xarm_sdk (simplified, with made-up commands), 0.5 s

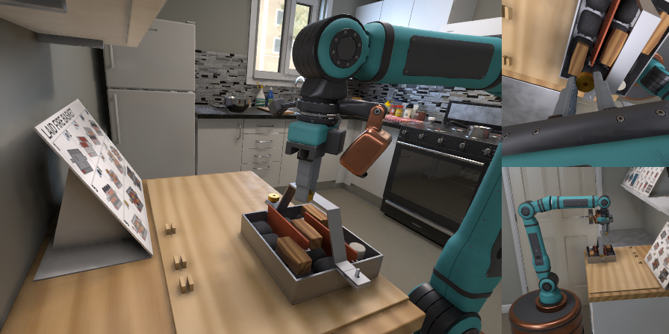R 525 34 177, 1 0 -100, -70 -71 0, 25. Camera 716 420 355, -22 -92 -32, -98 20 7
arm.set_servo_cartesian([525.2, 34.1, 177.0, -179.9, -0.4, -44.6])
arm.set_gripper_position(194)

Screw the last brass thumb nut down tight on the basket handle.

arm.set_servo_cartesian([459.2, 115.4, 144.2, -180.1, -0.1, 1.3])
arm.set_gripper_position(93)
